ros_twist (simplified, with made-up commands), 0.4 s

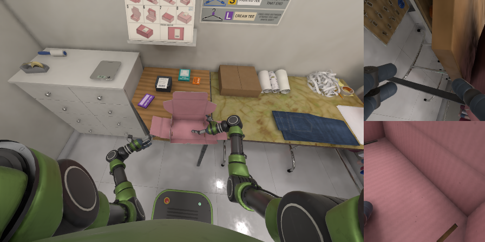R 594 -68 768, 54 65 -53, 82 -54 18, 119, tips 0 -68 146, 12 70 146, -12 66 147. L 471 246 719, 63 -56 -54, 29 -48 83, 61, tips 0 39 145, 12 -39 146, -12 -38 147. Base. Camera 100 7 1543, 55 5 -84, 9 -100 0

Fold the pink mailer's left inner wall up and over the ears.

right_twist: {linear: {x: 0.000, y: 0.000, z: 0.000}, angular: {x: 0.00, y: 0.00, z: 0.00}}
right_gripper: {position: 0.119}
right_thumb: {thumb_x: 0.000, thumb_y: 0.000, thumb_z: 0.000}
right_index: {index_x: 0.000, index_y: 0.000, index_z: 0.000}
right_middle: {middle_x: 0.000, middle_y: 0.003, middle_z: 0.000}
left_twist: {linear: {x: 0.034, y: -0.087, z: 0.160}, angular: {x: 0.32, y: -0.12, z: -0.20}}
left_gripper: {position: 0.058}
left_thumb: {thumb_x: 0.000, thumb_y: 0.003, thumb_z: 0.000}
left_index: {index_x: 0.000, index_y: -0.002, index_z: 0.000}
left_middle: {middle_x: 0.000, middle_y: -0.006, middle_z: 0.000}
cmd_vel: {linear: {x: 0.000, y: 0.000}, angular: {z: 0.000}}
